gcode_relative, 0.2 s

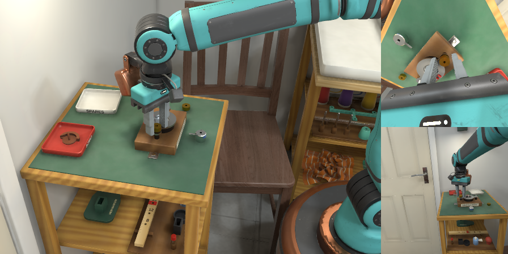R 681 61 907, 0 0 -100, 66 75 0, 33. Camera 592 865 1523, 1 -79 -61, -100 -4 3

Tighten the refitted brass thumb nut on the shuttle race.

G91 G1 X0.0 Y0.5 Z-0.4 A0.0 B0.1 C23.5 S33.3
